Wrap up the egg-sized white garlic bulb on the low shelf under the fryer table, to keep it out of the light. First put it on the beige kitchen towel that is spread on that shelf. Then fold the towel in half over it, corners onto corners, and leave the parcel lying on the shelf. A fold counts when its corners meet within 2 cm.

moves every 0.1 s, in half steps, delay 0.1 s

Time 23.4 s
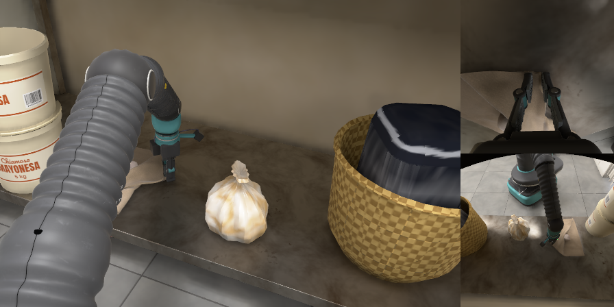C535 R467676473498600504545505411010e464566389

R496504507500500500495
R494504508
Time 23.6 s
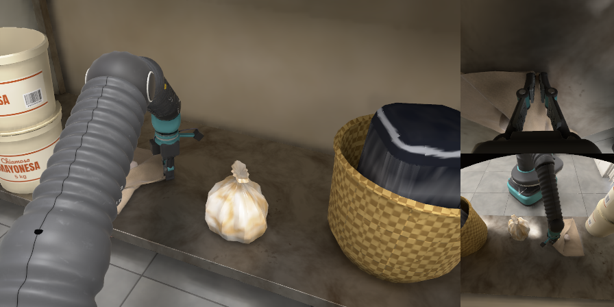C535 R467676474498600504545505411003e464567389

R494502508
R497502505
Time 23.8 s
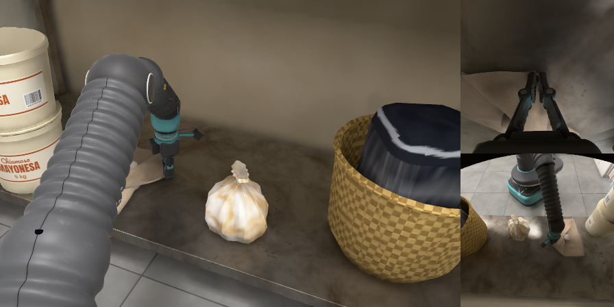C535 R466676475498600505545505411003e464568390

R499498502
R496490501
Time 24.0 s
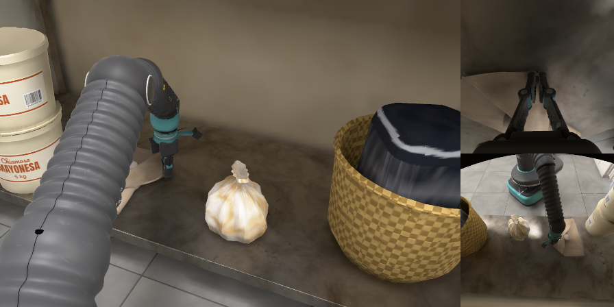C535 R466676475498600504545505411003e464568390

R494480500
R490470501
